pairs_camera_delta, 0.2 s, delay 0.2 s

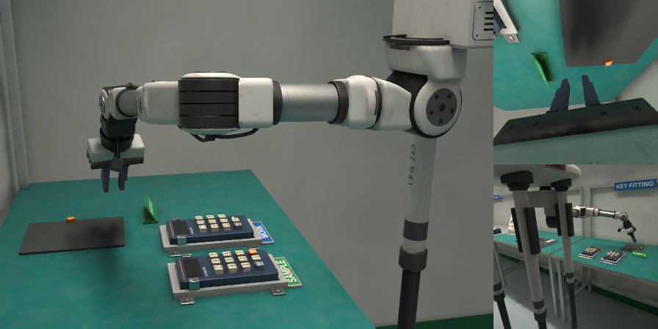R -293 44 1353, -19 75 64, -91 12 -41, 24. Base. Camera 508, 0 -96 -27

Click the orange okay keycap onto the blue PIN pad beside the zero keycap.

position x=-89 y=+19 z=+22 rotation rx=+0.3 ry=-4.6 rz=-0.8 | base forward=+0 left=+0 turn_left=+0.0
